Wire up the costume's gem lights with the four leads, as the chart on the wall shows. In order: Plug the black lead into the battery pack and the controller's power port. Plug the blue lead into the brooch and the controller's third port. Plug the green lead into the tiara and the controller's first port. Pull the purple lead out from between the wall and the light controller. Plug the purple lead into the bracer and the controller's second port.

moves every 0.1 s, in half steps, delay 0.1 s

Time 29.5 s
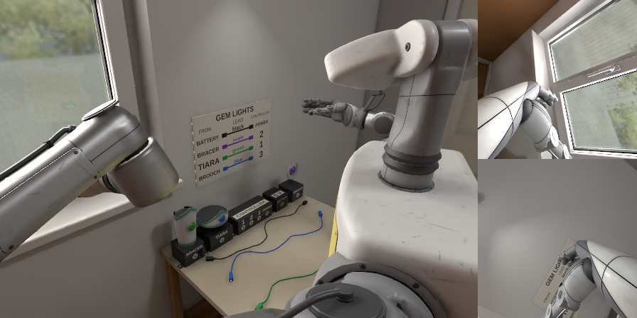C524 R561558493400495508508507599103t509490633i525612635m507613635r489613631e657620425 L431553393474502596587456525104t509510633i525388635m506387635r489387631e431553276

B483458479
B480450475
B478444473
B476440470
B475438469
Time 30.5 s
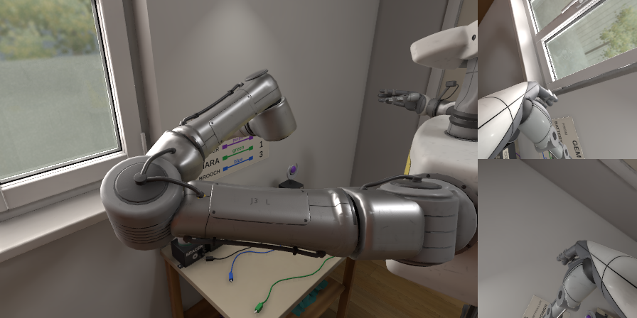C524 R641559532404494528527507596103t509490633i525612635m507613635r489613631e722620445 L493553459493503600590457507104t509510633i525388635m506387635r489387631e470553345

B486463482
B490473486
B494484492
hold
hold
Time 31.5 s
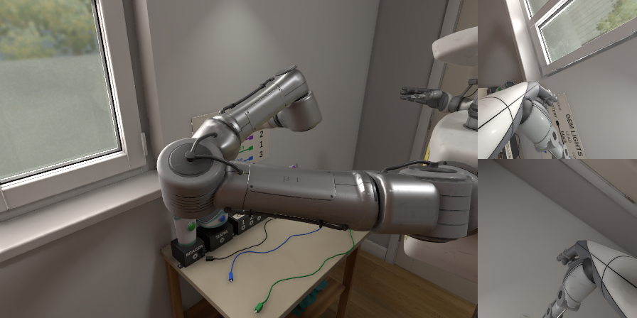C524 R658559538405494532531507595103t509490633i525612635m507613635r489613631e736620448 L508553471497502600590457503104t509510633i525388635m506387635r489387631e480553358

hold
hold
Ri499500500m500498500
Ri497500500m499479498r499489501
Ri494500500m498453484r499455493
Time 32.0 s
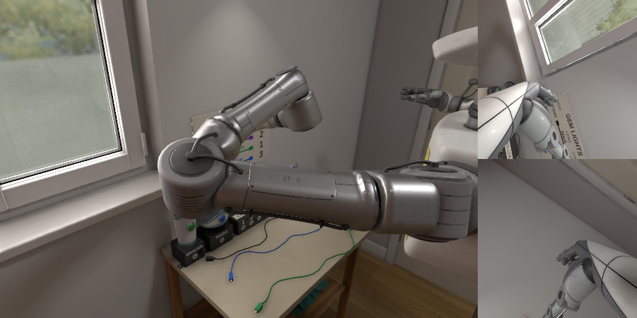C524 R658558538405495532531507595102t509490633i524612635m506605635r488610632e736620448 L507553471497502600590457503104t509510633i525388635m506387635r489387631e480553358

Ri493500500m500443458r500438468
Rm501461455r501449444
Rm502485469r502478452
Rr501496475
Rm500499493r500500492
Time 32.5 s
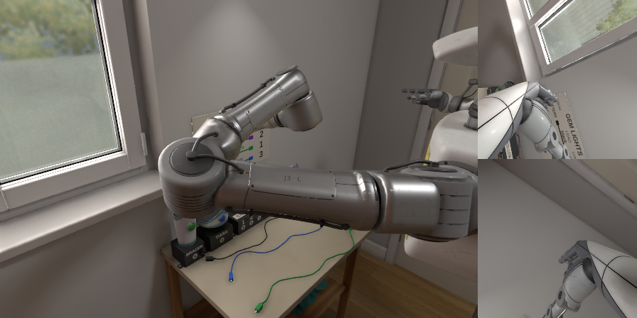C524 R658558538405495532531507595073t509490633i517611635m507547585r489543574e736620448 L507553471497502600590457503104t509510633i525388635m506387635r489387631e480553358

hold
Rm500500497 Li499500500m500502500
Li497500500m499521498r499511501
Li494500500m498547484r499545493
Li493500500m500557458r500563468
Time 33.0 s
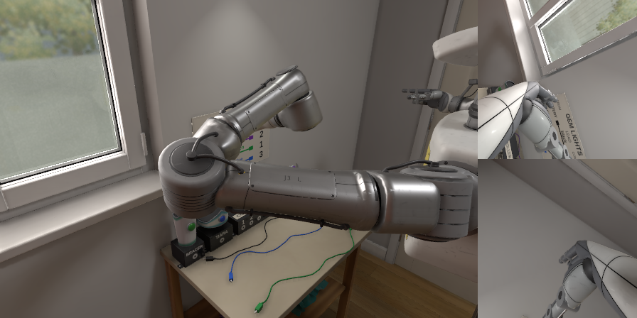C524 R658558538405495532531507595073t509490633i517611635m507547580r489543571e736620448 L507553471497502600590457503093t509510633i521388635m505414631r488407632e480553358

Lm502539455r501551444
Lm502515469r502522452
hold
Lm500501493r500499492
Rt500502501i499500500 Lt500498501i499501500
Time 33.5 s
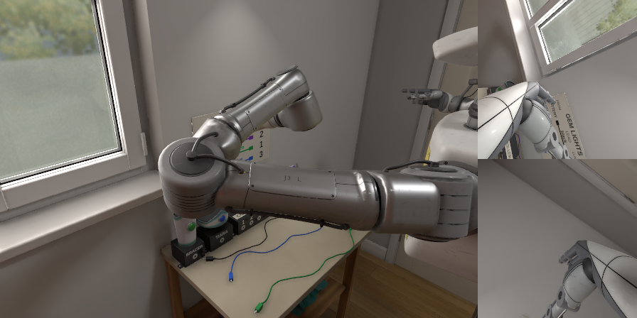C524 R658558538405495532531507595073t509490633i517611635m507547580r489543571e736620448 L507553471497502600590457503073t509510633i517389635m507453583r489457572e480553358

R500502498495498503500t501506501i500496501 L499506496501502494500t501494501i500504501m500500497r500500499
R502508500490496508500t502509501i500493501 L496518493504506484500t502491500i500506500
R500516502480492516500t502510500i500491500 L488536489505510470500t502490500i500507499
R493524502470488521500i500491499 L479550485506514458500t501494499i500507499
R491528504465486526500i500490499 L475558484508514452500t501495499i500507499
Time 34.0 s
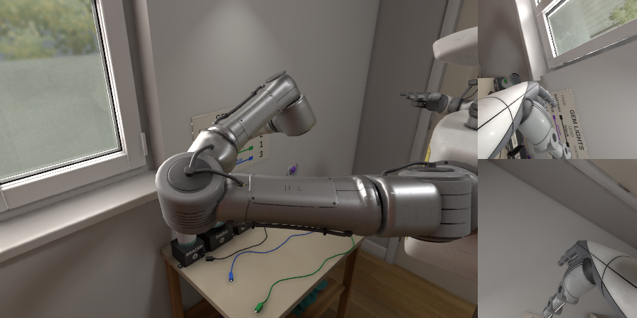C524 R657563539404487526522528594053t511503634i516598635m507547580r489543571e735621448 L505562470505499600577436495055t511498634i516402635m507453580r489457572e480560350

R489532503462486528500t501502499i500490500 L476562482508516452500t501493500i500509500
R490534506460484527500t501506500i500490500 L478562482508516451500t502491500i500510500
R491532504460484527500t502509500i500490500 L478560482508516451500t502490500i500510500
R493532504460486527500t502510500i500490500 L477560484508516452500t502489500i500510500
R491534504460486527500t502510500i500489500 L479562485508516452500t502489500i500511500e517538449
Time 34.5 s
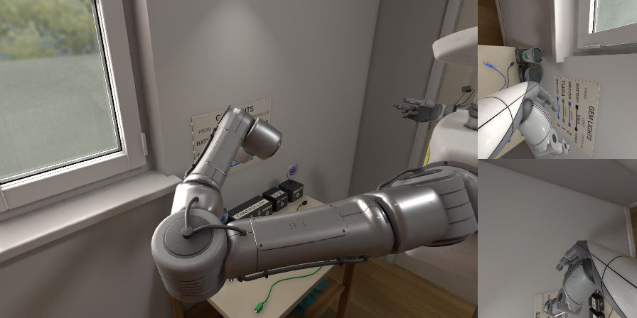C524 R655571540407469521497563578035t512513634i516581635m507547580r489543571e733624449 L499578466516487598539410482032t513483634i516418635m507453580r489457571e483574333

R489532503460484527500t502510500i500489500 L482562483508516451500t502491500i500511500e518542453
R489532503462484528500t502508500i500496500 L484562482508516451500t501493500i500504500e522562462
R489532503462484528500t501508500i499496500 L486560482510512451500t501493500i500504500e526580471
R489534503460484529500t501508500 L490556483512504451500t499499500i500506499m500500499r500500499
R489534503460484529500t500502500i501495499 L498552485512494453500t501488497i502518496m500500497r500500497
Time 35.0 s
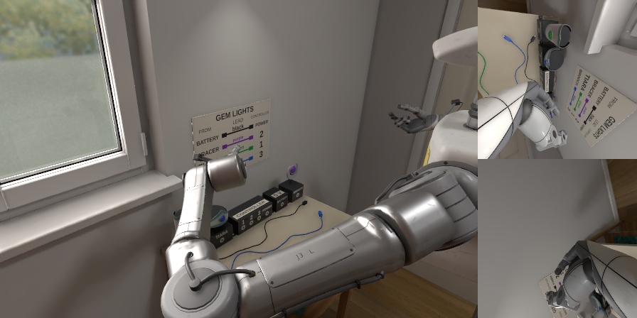C524 R652579542414454522470580552019t514525634i516573635m507547580r489543571e728630450 L495592462517474595497404474018t515474634i517427635m507453580r489457571e489591324

R491532504460486527500t501513497i503484496m500500497r500501498 L501548486512486453500t500500501i499500500m500500501r501500500
R491532504460486527500t500501500i500500501m499500500r500501500 L507544487512482453500t499500500i500498501m500500501r500500501
R489530503460484527500i499504501m500500501 L510542486512480453500t500503501i499492502
R487530503460484527500t500507499i500497499m500500499r500500499 L510544486512480453500
R487530501462484528500t500500501i499503500m500500501r500499500 L507542487512480453500
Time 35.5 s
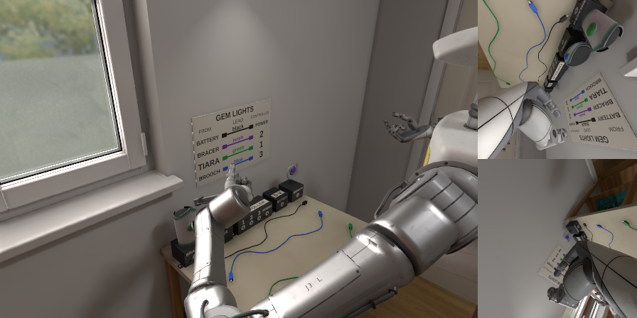C524 R649588544425442530443581515010t515530633i517567635m507547580r489544571e723635451 L495604459487464592462416462015t515472634i517429635m507453580r489457571e496606318

R487530501462486530500m500500501 L510542486510480453500
R485530502460486527500 L512540486509480455500
R484528500460484527500 L511540488509480455500
R484528500460484527500 L509540490512480453500
R481530501461488525500 L506540491512480453500
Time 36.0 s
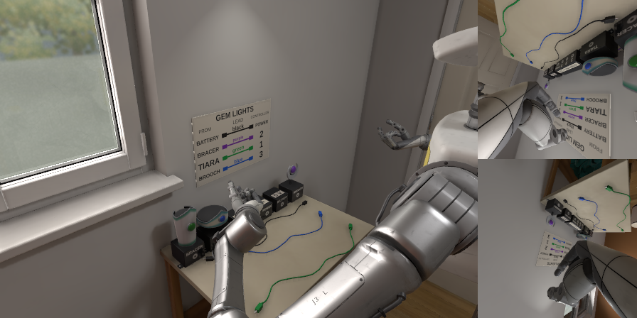C524 R645597545438436545423558475013t515529635i516571635m507547581r489543571e716641450 L496617456452470582438446444015t515472634i517428635m507453580r489457571e502613315

R479532501460494521500 L504536491509480455500
R471538501455502514500 L504538493509480455500
R461546501454508503500 L501538494509478455500
R452548501453514497500 L497546497507474456500
R448548502451516496500 L492556500503468462500
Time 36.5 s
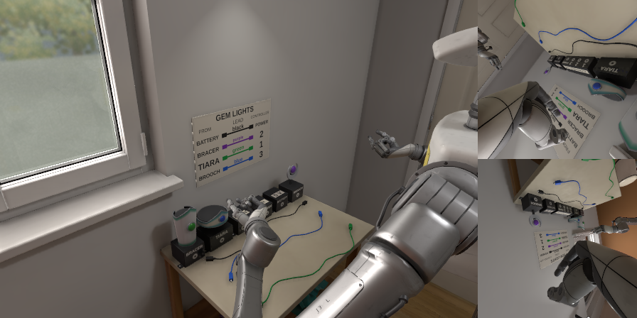C524 R636608547445452569417539461013t515529635i516571635m507547581r489543571e715642446 L494628454429488570434475429015t515472634i517428635m507453580r489457571e505620317

R446546501450514496500 L487564503500464465500
R446546501450514494500 L482566506498462465500
R446546503452514494500 L477566509497462462500
R446544503452514494500 L475566510497462462500e513536548
R444542503450514496500 L472564512497464464500
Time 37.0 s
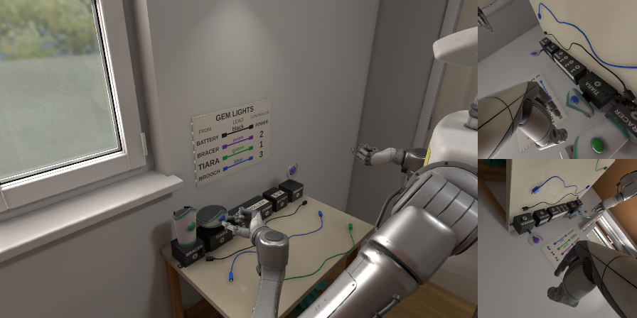C524 R620623550457495590411521459013t515529635i516571635m507547581r489543571e728628459 L487649455410520539460494409015t515472634i517428635m507453580r489457571e509630327

R442542500450514496500 L472564514498464465500
R444546501450514496500e501334686 L469564515499462463500
R447546499452514494500e461374657 L468564515499462463500
R447548499459522498500e437436622 L468560513498464465500
R450548496475536502500e421510585 L469558509498464467500
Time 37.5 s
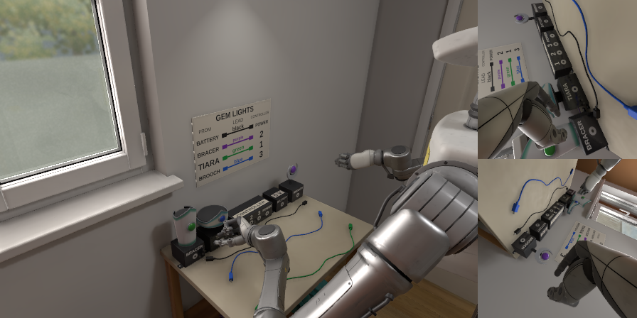C524 R606637551471531590406506467013t515529635i516571635m507547581r489543571e726595501 L480666458413548510488500401015t515472634i517428635m507453580r489457571e515639342

R450550494483546504500e412582548 L475546508499472471500
R447550491484550504500e404624520 L482530506499480479500
R445552488486548505500e391636500 L489516501500490490500
R446552487486548505500e383634483 L496504499501496496500
R446552487486548507500e377624472
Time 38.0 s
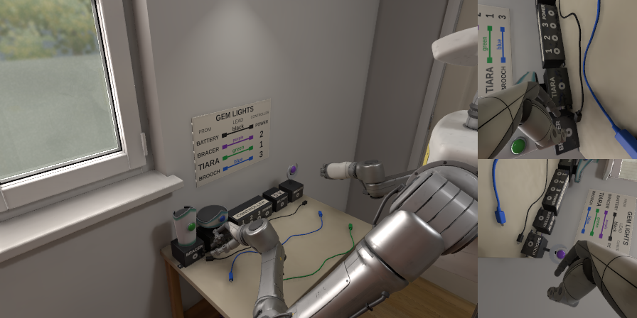C524 R593654550513545588401499515013t515529635i516571635m507547581r489543571e701624506 L476675459422562496505500400015t515472634i517428635m507453580r489457571e517642349

R445552488486550507500e371610464
R445552490486550507500
R444552492486550507500
R448550493486548507500
R452548494486546505500
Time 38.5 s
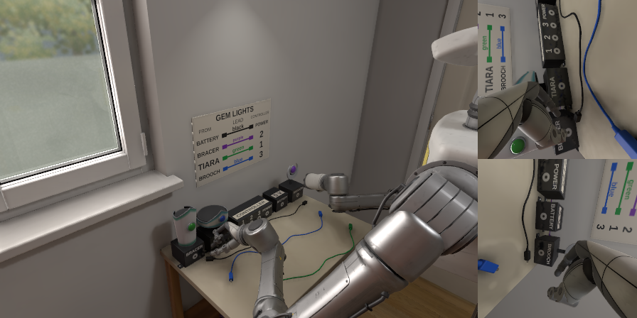C524 R581668548544556570416498554013t515529635i516571635m507547581r489543571e667647496 L476675459422562496505500400015t515472634i517428635m507453580r489457571e517642349

R460540494488538505500 L500498498
R472528495493526504500
R486514497497514503500
hold
hold
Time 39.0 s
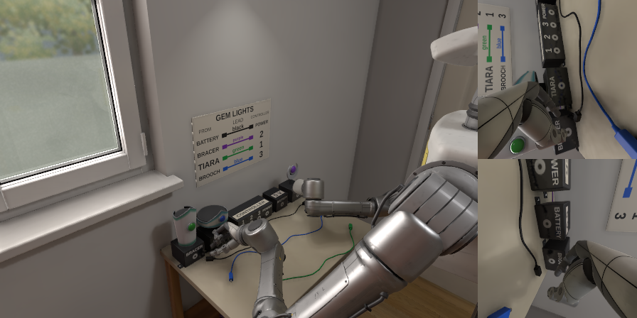C524 R575675547556562556429500571013t515529635i516571635m507547581r489543571e651652491 L476675459422562496505500400015t515472634i517428635m507453580r489457571e517642349

R502498500500500500500
hold
hold
hold
L503496497
hold
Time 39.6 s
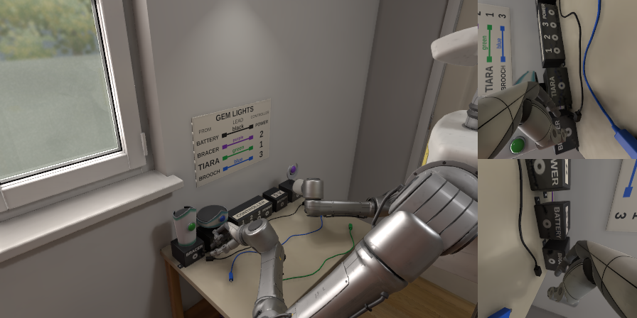C524 R575675547556562556429500571013t515529635i516571635m507547581r489543571e651652491 L476675459422562496505500400015t515472634i517428635m507453580r489457571e517642349

hold
R500502498 L500500500
R497512503 L495512505500498500500
R493524511 L491524510
R492530515 L488532514500498502500
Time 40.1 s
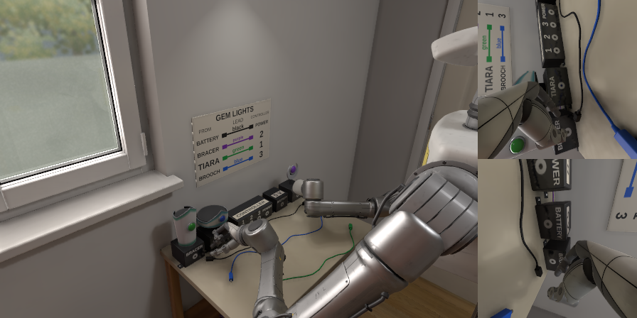C524 R575678548556562556429500571013t515529635i516571635m507547581r489543571e650652490 L475678460422562496506500400015t515472634i517428635m507453580r489457571e518643351

R493532513500498500500e492496506 L489534512500498502500
R494528507e494496507 L494530507
R497524503t501503500i500499500 L498524501t500499500i499501500
R500522500t501507500i500496500 L500522498t501496500i500505500
R502520499 L502520499
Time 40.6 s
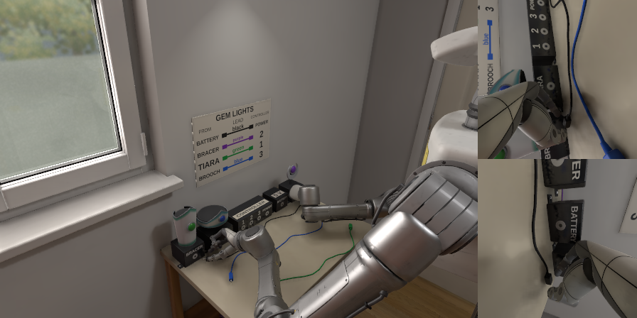C524 R573685550556561556429500570011t515531635i516570635m507547581r489543571e649651491 L473685462421561494507499400014t515471634i516429635m507453580r489457571e521645354

Rt501506500i500496500 L502512499t500496500i500505500
R500502498t501505500i500496500 Lt500497500i500505500
Rt501505500i501495500 L500500498t501497501i501505500
Rt501506499i501495500 Lt500497501i501507500
Rt501508498i501495499 Lt501496500i501508499
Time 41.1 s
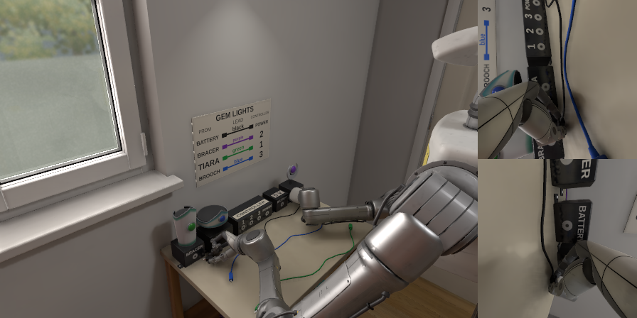C524 R573687550555561556429500570002t516537635i517565636m507547581r489543571e649652490 L473687462421561495506500400006t516465634i517434636m507453580r489457571e522645354

Rt502520492i503482493m500500497r500501498 Lt501494500i501509499
Rt504532486i506471486r500500497 Lt500498500i501509499
Rt504535483i506467483m500500496r500500497 Lt501486495i503517494m500500499r500500499
Rt504535483m500500497r500500497 Lt503473489i505528487m500500497r500500497
Rt504535483m500500497r500500497 Lt505464483i508536480m500500496
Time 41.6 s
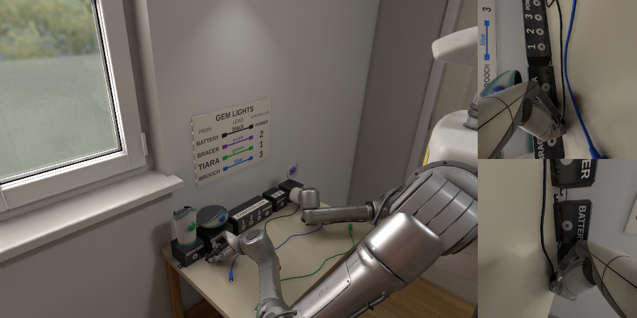C524 R573687550555561556429500570000t517540634i517563635m507547577r489543568e649652490 L473687462421561495506500400001t516463635i517439637m507453579r489457570e522645354

Rt504534483m500500497r500501497 Lt504466484r500500497
R500496498t504534483m500500497r500501497 L501498496t504465484i507537480m500500497r500500497
R500480494500492500500t504534484m500500497r500501497 L510482500500502498500t504466484m500500497r500500497
R497460489500482500500t503531486i505470485m500500497r500501497 L521462505500506500500t504465484m500500497r500499497e483488496
R494454482500474500500t502523491i503477490m500500497r500501497 L530446512500510502500t503472488i506530485m500500497r500499497
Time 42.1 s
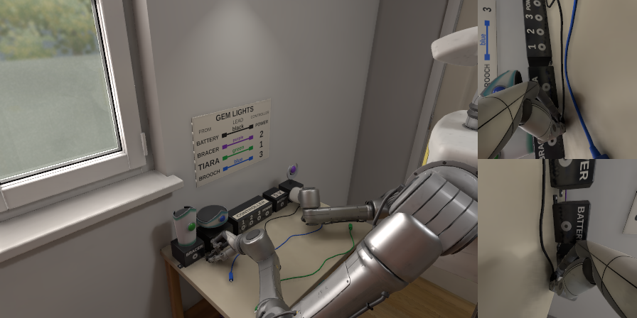C524 R573685550553561558426500567000t517540634i518563635m507548572r489545563e652651492 L474685463422562496505500400000t517461634i518439636m507453574r489457565e520644353

R493462480502470500500t501516495i502484494m500500497 L537442517500512500500t502480493i504523491m500500497r500499497
R495476480502468500500t502520493i503481492m500500497r500501499 L552458530500520500500t501483494i503519492m500500497r500499497
R494488482500466500500t502519493i503483493m500501498r500502499 L567476544500528502500t502483494m500500497
R496494483500464500500t502521492i503481492 L578488550500532502500t502483494m500499497r500499498
R494494484502464500500t503524491i504478491 L584494554502534500500t502482494r500498499
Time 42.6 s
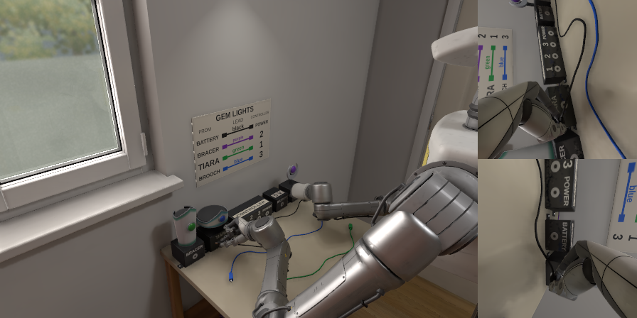C524 R569677545531561573408500539000t517540634i517563635m507549568r489547560e663648495 L491674473421561513483500401001t516462634i517439636m507452569r489455561e518642356

R494496482500464500500t503527489i505474489e545474528 L585496554502534500500t502479492i504523491m500499499e493494527
R495496480500464500500t504530486i506471486r500499501e542470531 L584496554502534500500t503475491i505526489
R494496482500464500500t504533485i507468484 L584498554500534500500t503472489i505529487
R492496482500464502500t504534484i507467483 L584498554500534500500t504469487i504532484
R492496482500464502500t504534484 L584496554502534500500t505466485i507535482
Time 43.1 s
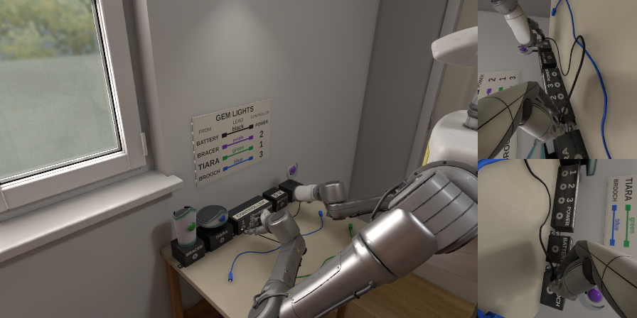C524 R566677541508560579401500510000t517540634i517563635m507549568r489546560e675641502 L511674487428560535457500410001t516462634i517439636m507451568r489453560e517641364

R494496482500464500500t504534484 L584496554502534500500t505464483i508536480
R494496484502464500500t504534484 L584498552500536500500t505464483
R492496484500464500500t504534484 L582498553500536500500t505464483
R492496484500464500500t504534484 L571498553500534500500t505465484
R492496484500462500500t504534484 L555500551502530500500t505465484
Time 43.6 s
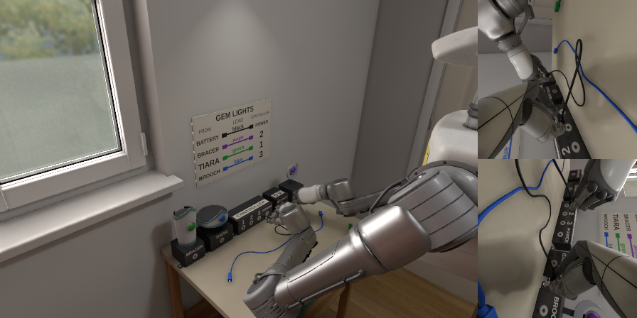C524 R563676536482560578403500477000t517541634i517563635m507549568r489546560e683632509 L535674503441558556431499428000t516462634i517439636m507451568r489453560e516637378

R494496484500462500500t504534484 L521504547502524500500t505465483
R493496486500464502500t504534484 L490508541500516498500t505464483
R492496490500464502500t504533484 L473508534500510498500t505465483
R492496490500464500500t504533484 L473508526500508500500t505465484
R489498493502464500500t504533484 L483504512t504468485i507533483
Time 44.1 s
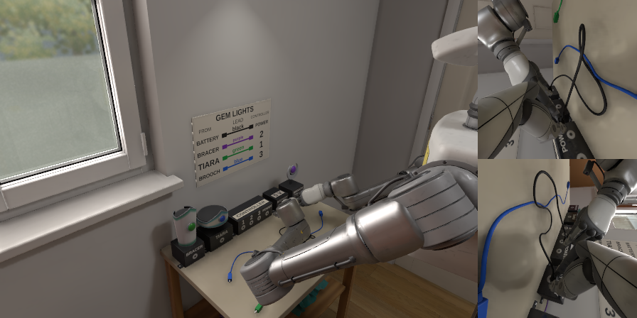C524 R560676533456559568416500446000t517541634i517563635m507549568r489546560e686622516 L537676515451558565420499441000t516462634i517439636m507451568r489453560e514631387

R486498497500466500500t504533484 Lt503475491i505525489m500500499r500500499
R480500507500470500500t503530486i506469485 Lt502482494i503518493
R477502519500476500500t503532485i506468484 Lt502482494
R484502515500486500500t503530486i506469485 Lt502481494
Rt502527488i505472487 Lt502481494m500500501r500500501
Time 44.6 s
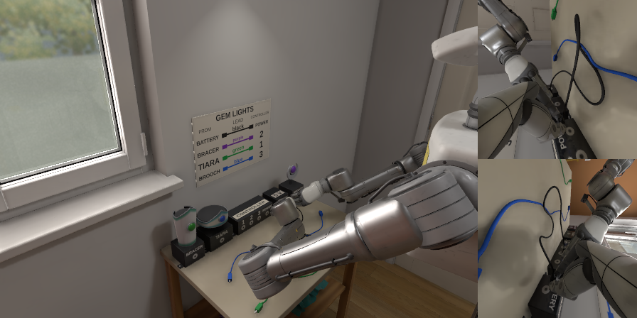C524 R554677534439559554434500425000t517541634i518564635m507549568r489546560e681615523 L535676516452558566419499442002t516463635i517439636m507451567r489453559e514630388

Rt501519493i503479492m500500499r500501499
Rt501515495i503483494
Rt501515495
Rt501516494
Rt501516494m500500501
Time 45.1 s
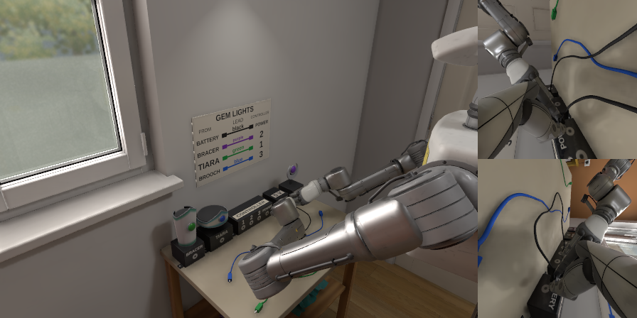C524 R554676534439559553434500425000t517540635i518564636m507549567r489547560e681615523 L535676516452558566419499442002t516463635i517439636m507451568r489453560e514630387

R501496496t501516494
Rt501516494
Rt501516495r500499501
Rt502516495
Rt502516495
